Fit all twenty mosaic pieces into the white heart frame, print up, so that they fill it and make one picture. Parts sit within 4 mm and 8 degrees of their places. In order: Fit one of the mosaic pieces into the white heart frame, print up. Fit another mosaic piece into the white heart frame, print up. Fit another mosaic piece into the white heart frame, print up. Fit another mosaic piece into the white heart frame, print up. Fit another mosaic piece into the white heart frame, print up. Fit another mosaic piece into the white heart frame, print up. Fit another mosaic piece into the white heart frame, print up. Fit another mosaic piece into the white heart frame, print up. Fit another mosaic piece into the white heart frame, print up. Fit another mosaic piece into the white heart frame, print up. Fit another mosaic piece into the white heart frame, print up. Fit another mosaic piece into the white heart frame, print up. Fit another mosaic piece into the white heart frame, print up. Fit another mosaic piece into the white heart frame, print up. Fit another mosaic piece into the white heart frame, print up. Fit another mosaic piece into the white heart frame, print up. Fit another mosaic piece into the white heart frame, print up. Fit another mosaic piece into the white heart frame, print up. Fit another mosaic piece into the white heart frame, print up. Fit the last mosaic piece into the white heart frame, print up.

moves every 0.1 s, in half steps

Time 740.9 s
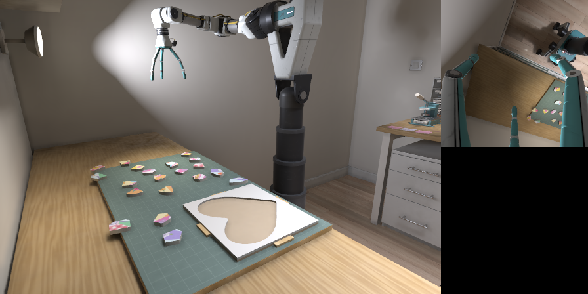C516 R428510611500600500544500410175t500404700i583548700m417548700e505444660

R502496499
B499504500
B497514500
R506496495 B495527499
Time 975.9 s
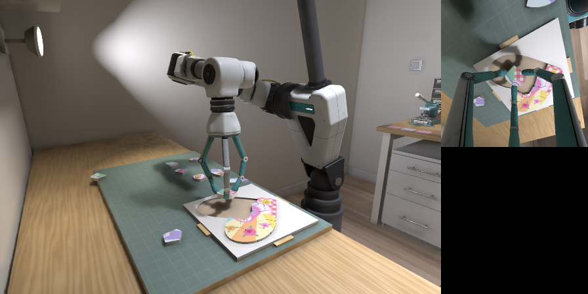C516 R503577407501600490593495464039t500474699i522513699m477513700e467500499

R578514524496428505500e497512497
R555514517497448503500e495518496
R534510511498468501500e497514497
hold
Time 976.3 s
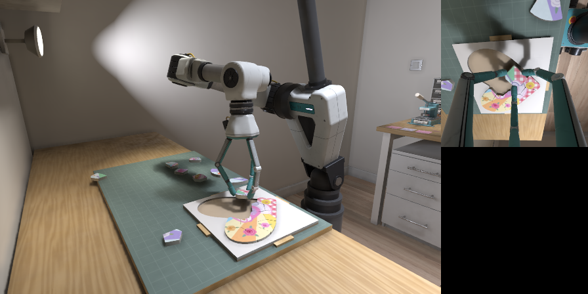C516 R513579411502599489600498498039t500474699i522513699m477513700e467501498

R508502500
hold
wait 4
R500498500
hold
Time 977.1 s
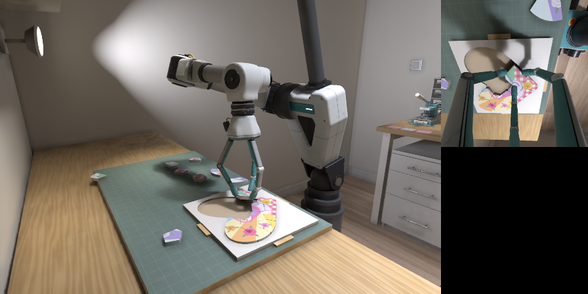C516 R514580411503599489600497500039t500474699i522513699m477513700e467502498

R501498498
hold
hold
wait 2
R502502501499498502500
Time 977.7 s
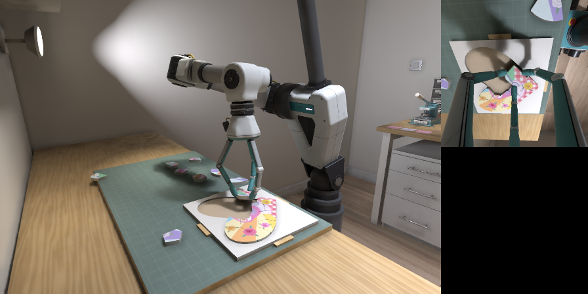C516 R514580411503599489600497500039t500474699i522513699m477513700e467502498

R502504501
R502506501498498499500
R502504501
R502506501
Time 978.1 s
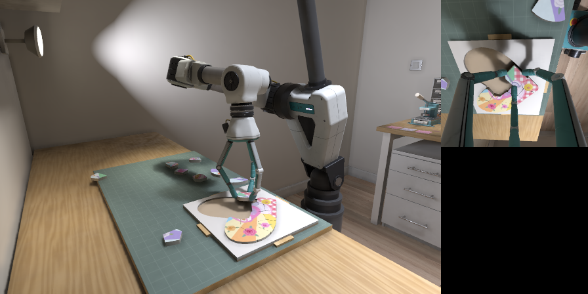C516 R514581411503599488600497501039t500474699i522513699m477513700e466503499

R502508499
R502508499
R504508499
R508504500
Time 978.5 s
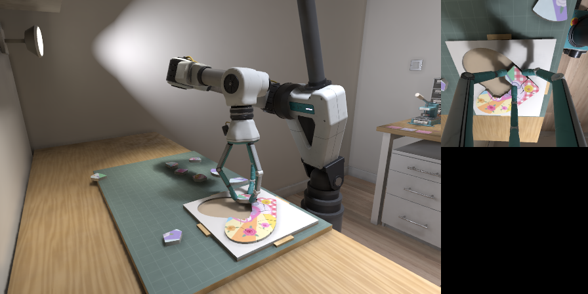C516 R514582411503599488600497502039t500474699i522513699m477513700e466504499

R511502499
hold
Rt500505499i493496498m509496497
R504498499t500502499i498499499m503499499
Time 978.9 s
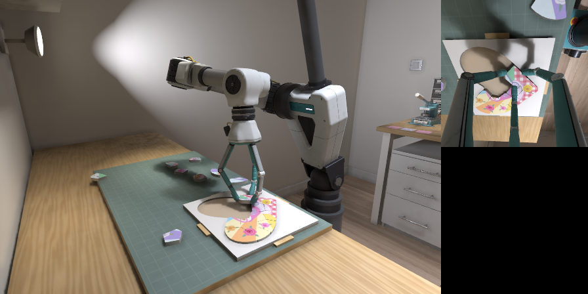C516 R515583411503599488600497502039t500474699i522513699m477513699e466504498

Rt500499500i500501500m499500500
Ri501501500m499500500
Rt500498500i501501500m498501500
Rt500497500i502501500m498501500
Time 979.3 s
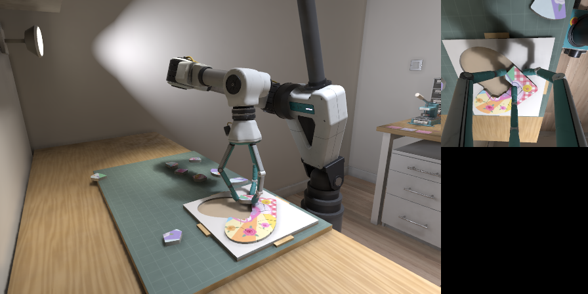C516 R515583411503599488600497502044t500472699i524515699m475514700e466504498

hold
Ri502501500m499501500
Rm499501500
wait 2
R499498498507500492500
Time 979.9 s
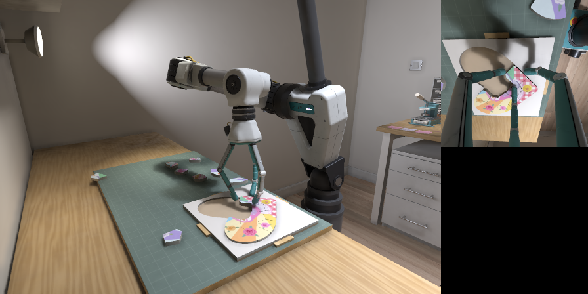C516 R515583411503599488600497502048t500470699i526516699m473515700e466504498

R497498495514500483500
R494498494520500477500
R495498494520498475500
R500496494
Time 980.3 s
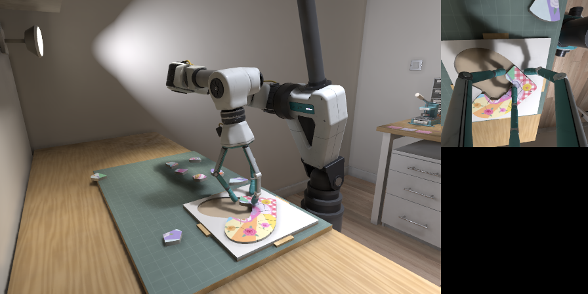C516 R514582411517599498599483501048t500470699i526516699m473515700e466507496

R506498495507498492500
R509498499
R508498500
hold
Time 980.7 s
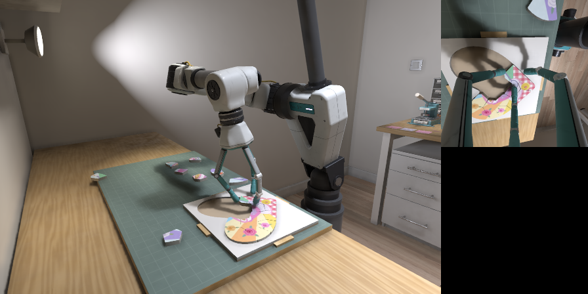C516 R515582411519598500598481501048t500470699i526516699m473515700e466509495

hold
R502498501
R498498499
hold
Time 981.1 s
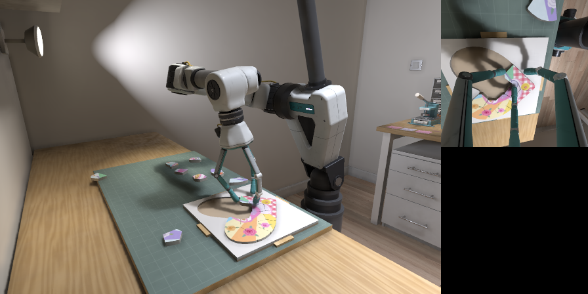C516 R515582411519598500598481501048t500470699i526516699m473515700e466509495

hold
R502498501
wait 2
R502494499
R500488500
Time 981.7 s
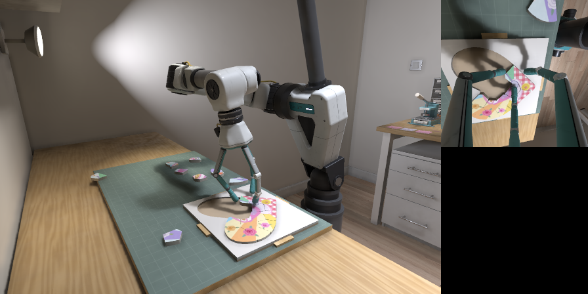C516 R515582411519598500598481501048t500470699i526516699m473515700e466509495

R491478503500502500500
R476472511500504500500t500499500m501500500e497484522
R442470524501506502500t500504500i495496499m506497499
R411472538503508505500t500500501i500499500m501500500
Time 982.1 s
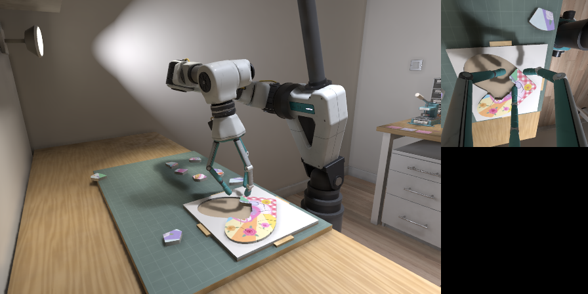C516 R510578413518598500598482499046t500470699i525515699m475515699e465506499

R385480548503510505500
R370488554502512507500e479508581
R363494558502514507500e483506583
R363496558502514507500
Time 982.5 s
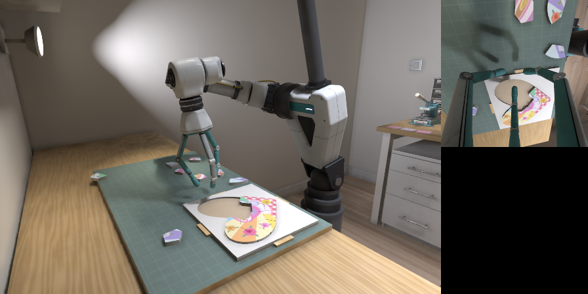C516 R485576423515599500599485491047t500470700i526515699m475515699e462506513

R361496558502514507500
R361498558502512507500
R361498558504512507500e494512553
R363498558503514509500e497508545
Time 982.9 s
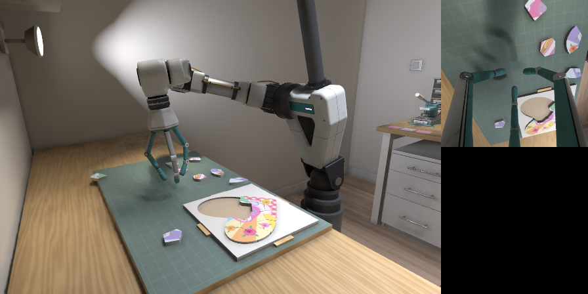C516 R460576434512599500598489484047t500470700i526515699m475515699e460509524

R363498556501514509500e498508541
R363498558501514509500e498512535
R361498558502512507500e499512525
R361498558501514509500e499512518
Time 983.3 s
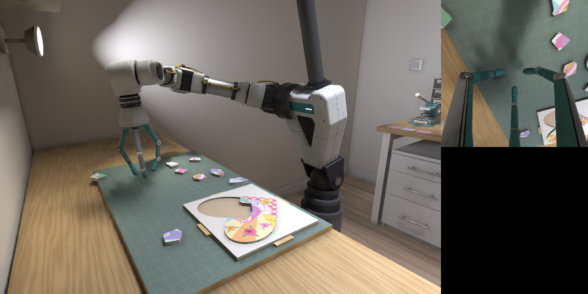C516 R435576444508600500597492475047t500470700i526515699m475515699e460510531

R363498558501514509500e498512508
R363498558501514509500e497512497
R363500558501512509500e496514486
R363504556500512508500e495516475
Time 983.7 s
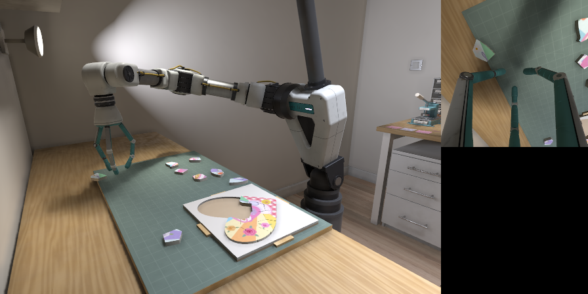C516 R410576455504600500595496468047t500470700i526515699m475515699e460512532

R375506552500512508500e495516467
R394506545500510506500
R425506532500508506500
R456504520
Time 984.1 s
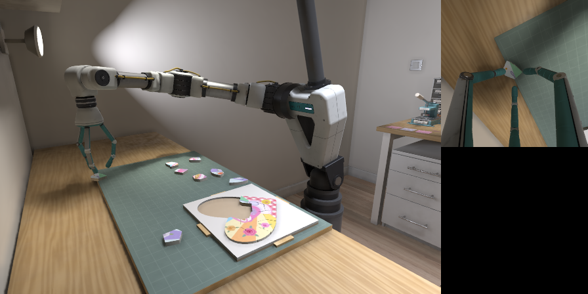C516 R393578462502600499593498462047t500470700i526515699m475515699e459514526

R481500509
hold
hold
hold
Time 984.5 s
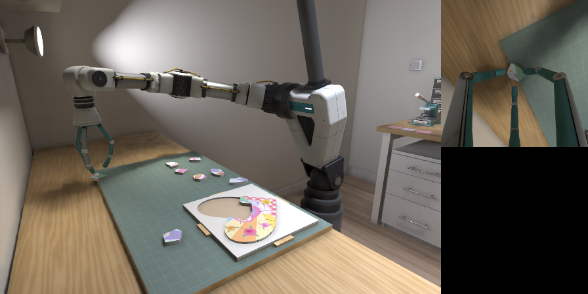C516 R390578463500600499592500462047t500470700i526515699m475515699e459514526

hold
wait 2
R506496500
hold
hold
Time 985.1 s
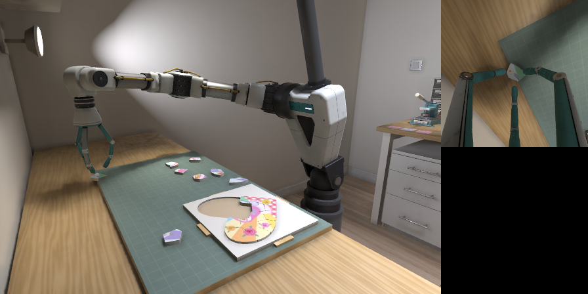C516 R390578463500600499592500462047t500470700i526515699m475515699e459514526

hold
R502506499
R504518499
R504528499
R504532499
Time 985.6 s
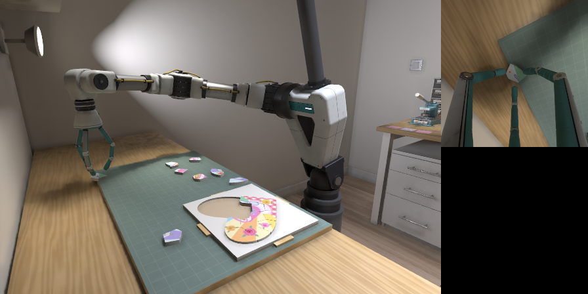C516 R391581463500600499592500462047t500470700i526515699m475515699e459516526

R502526499
R502518499
hold
R504504501
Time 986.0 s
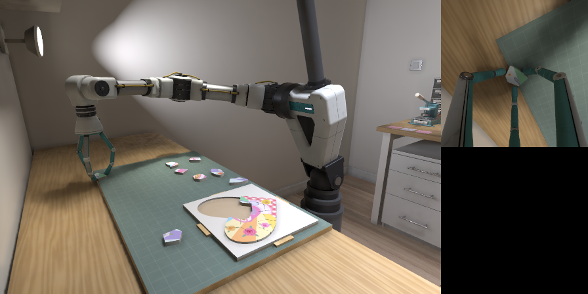C516 R390585463500600499592500462047t500470700i526515699m475515699e459518527

hold
Rt500506499i496498500m504497500
hold
Rt500505500i496498500m504497500
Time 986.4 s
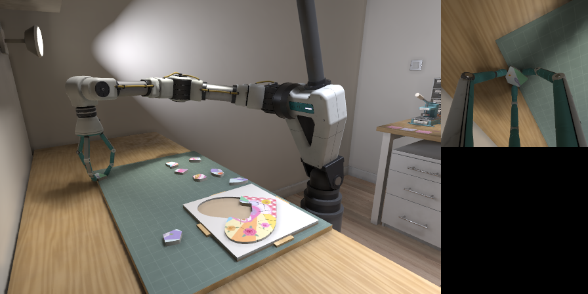C516 R390585464500600499592500462040t500474699i524513699m477513700e459518527

Rt500501500i499499500m502499500
Rt500504499i494496498m507496498
Rt500508498i489494497m511494497
hold
Rt500507498
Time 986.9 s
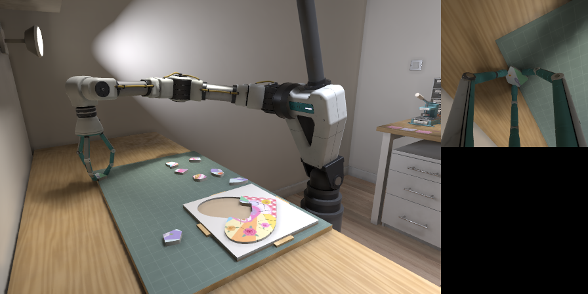C516 R390585464500600499592500462037t500476699i522513699m478512699e459518527

hold
hold
R502488499
R505480497
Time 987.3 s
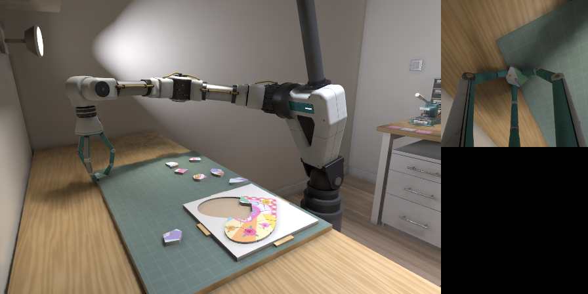C516 R391585464500600499592500462037t500476699i522513699m478512699e459518527

R515468492
R533460487502498501500e502480499
R565456474502494501500e504474514
R596458460502490501500e504472520
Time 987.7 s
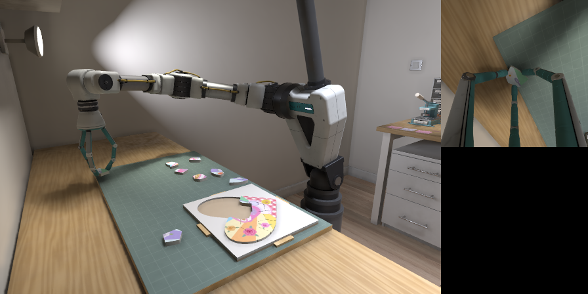C516 R395579461500600500593500463037t500476699i522513699m478512699e459514528

R623470448501486498500
R637480442501486498500
R645490438501484496500
R645494436502484499500e502492494
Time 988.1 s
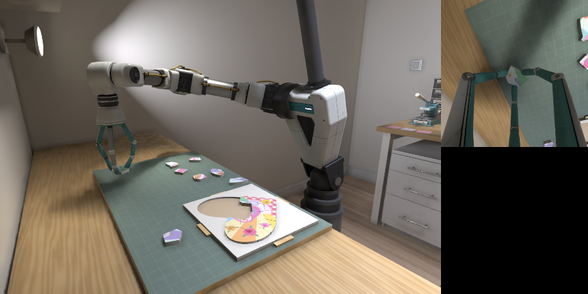C516 R417576451500600501596500471037t500476699i522513699m478512699e460511532

R645496436502484499500e503486484
R645498436501486498500e502486473
R647498436501486496500e502488465
R647498436501486496500e503490457
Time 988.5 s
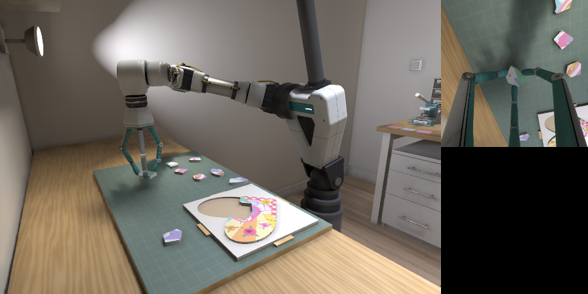C516 R442576440500600502598500480037t500476699i522513699m478512699e461508529

R647498436501484496500m511495497e504490447
R645498438501484498500e506488439
R645500438501484498500e508488431
R645500438501484498500e511492422
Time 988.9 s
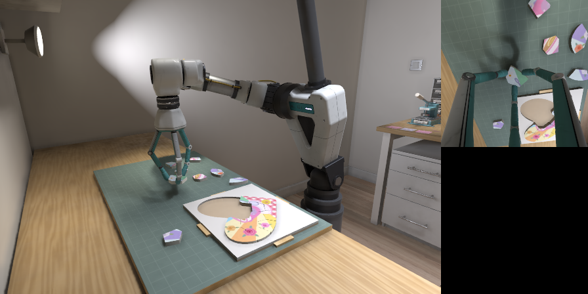C516 R467576429501600503599500489037t500476699i522513699m478513699e462505518

R647504436501484496500e515492417
R645510438501486496500
R633516442501486498500
R616518450501488498500
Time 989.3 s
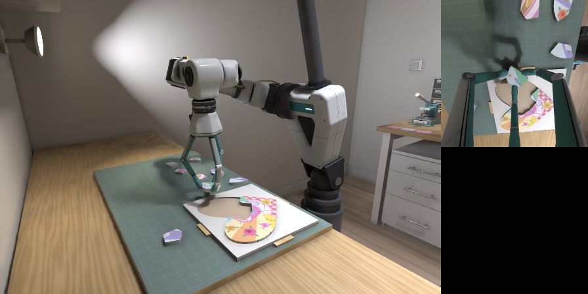C516 R489577419502600504600499497037t500476699i522513699m478513699e465503502

R582514464501492498500
R548510479
R522506490
R509502497498498499500
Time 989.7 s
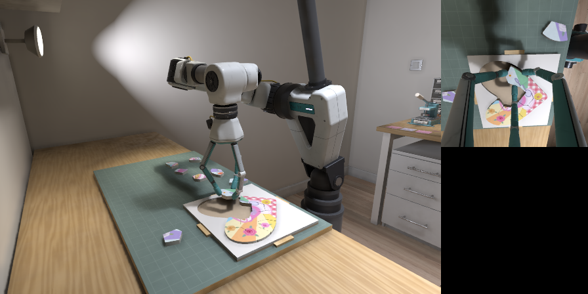C516 R503580413502600504600498502037t500476699i522513699m478513699e467504494

hold
hold
hold
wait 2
R500500500
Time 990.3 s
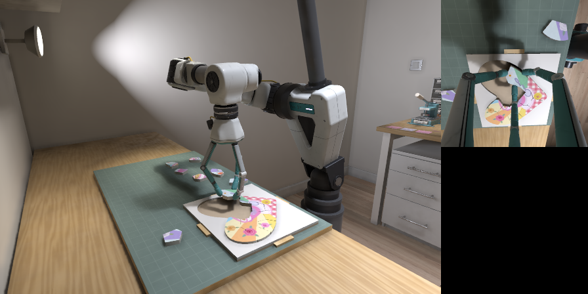C516 R503580413502600503600498503037t500476699i522513699m478513699e467504495

hold
hold
hold
Rt500505499i489496497
R502500499502500501500
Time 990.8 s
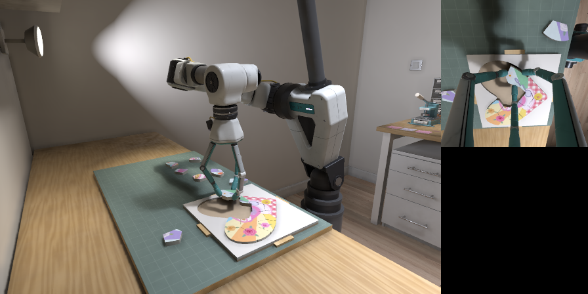C516 R503580413502600504600498503037t500476699i522513699m478513699e467505495

R502502499502500499500
R502504499
R501506498
R501508498e500500500
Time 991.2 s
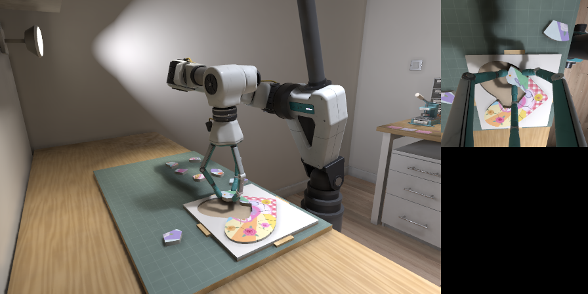C516 R503581413503600505600497502037t500476699i522513699m478513699e467505494

R502510499
R502510499
R504510501
R504508501
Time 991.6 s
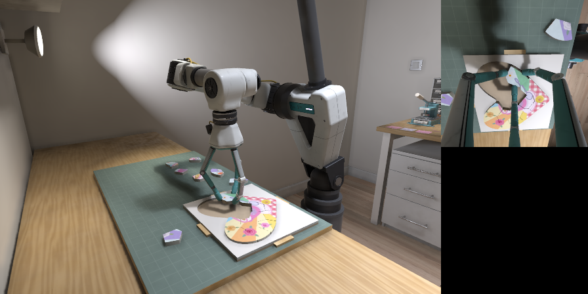C516 R503583412503600505600497503037t500476699i522513699m478513699e467505494

R507502504
hold
Rt500504499i492496498m509497497
Rt500501499i497499499m503499499
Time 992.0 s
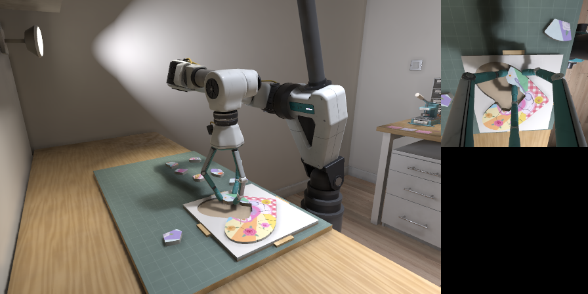C516 R503584413503600505600497502037t500476699i522513699m478513699e467505494

Rt500499500i501500500m499500500
Rt500499500i501501500m499500500
Rt500498500i501501500m499501500
Rt500497500i502501500m498501500
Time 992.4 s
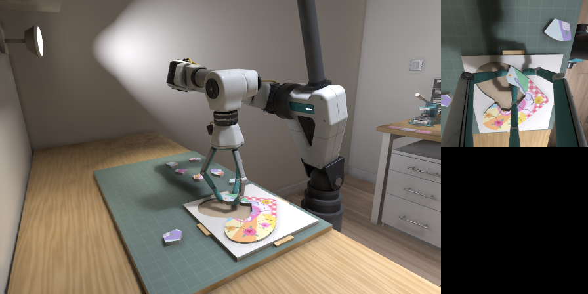C516 R503584413503600505600497502042t500473699i524514699m476514699e467505494

Rt500498500
Rt500498500i501500500m498501500
hold
Rt500499501
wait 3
R500496500499500491500
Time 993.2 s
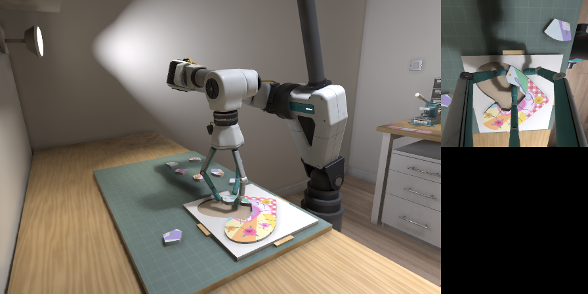C516 R503584413503600505600497502046t500471700i526515699m474515700e467505494

R498494499495502482500
R494492500493502475500
R494492500493502475500
R500494500497500482500
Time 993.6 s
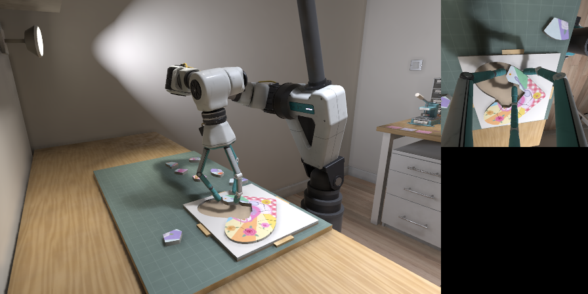C516 R503583413515599501599485502046t500471700i526515699m474515700e464510499

R506496500
R509498499
R509498499
hold
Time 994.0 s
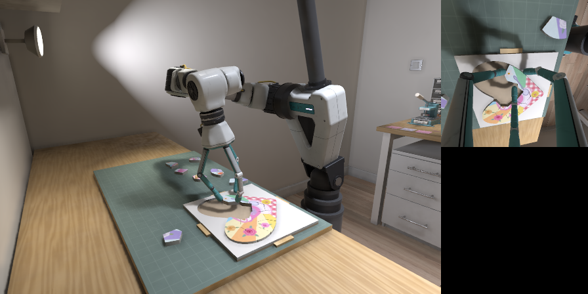C516 R504582413519598501598481502046t500471700i526515699m474515700e463511500

hold
R500498500
R498498499
hold
hold
